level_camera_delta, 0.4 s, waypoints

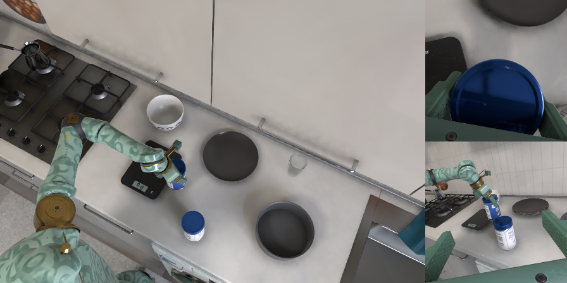R -1 1097 34, -11 11 99, 99 -1 12, 110. L -111 1276 538, 30 93 21, 58 0 -82, 84. Camera 1411, 2 89 46, 100 -2 0

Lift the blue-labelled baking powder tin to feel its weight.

R500500500 L441497566500475501490
